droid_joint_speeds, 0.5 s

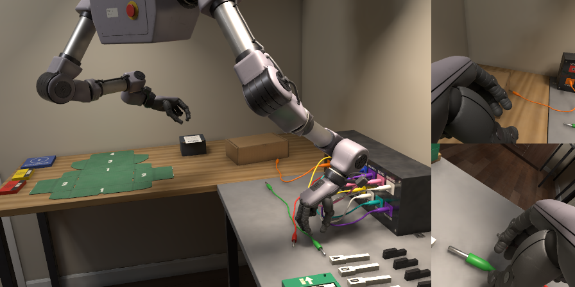R joints -21 37 74 58 -92 -151, 88 -503 46, -7 -5 -100, -72 69 2, 23, tips 15 28 124, 22 66 125, 5 66 125, -11 40 66, -27 37 59. L joints -43 5 135 52 -46 -11, 258 131 253, 11 -66 -75, -97 8 -21, 22, tips 15 -28 124, 22 -65 125, 5 -66 125, -11 -40 66, -27 -38 59. Torso joints 685. Base. Camera -804 -907 596, 73 61 -29, 62 -78 -6

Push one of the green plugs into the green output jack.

[0.18, -0.14, -0.36, -0.22, 0.07, -0.27, 0.76, 0.000, 0.000, 0.000, 0.000, 0.000, 0.000, 0.000, 0.000, 0.000, 0.000, 0.000, 0.000, 0.000, 0.000, 0.000, 0.00, 0.00, 0.00, 0.00, 0.00, 0.00, 0.77, 0.000, 0.000, 0.000, 0.000, 0.000, 0.000, 0.000, 0.000, 0.000, 0.000, 0.000, 0.000, 0.000, 0.000, 0.000, 0.000, 0.000, 0.000, 0.000]
